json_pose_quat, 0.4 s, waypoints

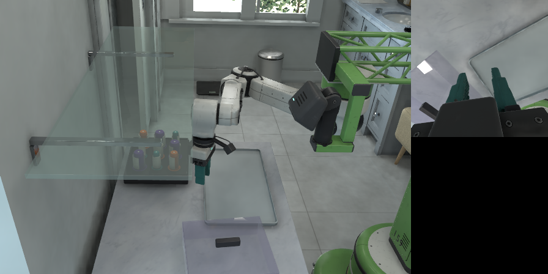R 736 45 166, 0 0 -100, -34 -94 0, 38. Base. Camera 770 1048 929, -3 -85 -53, -100 2 3
{"arm": {"position": [0.736, 0.045, 0.166], "rotation": [0.002, -0.985, 0.173, 0.002], "gripper": 0.038}, "base": [0.000, 0.000, 0.000]}

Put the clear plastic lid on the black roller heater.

{"arm": {"position": [0.683, 0.202, 0.165], "rotation": [0.003, -1.000, -0.020, 0.000]}}
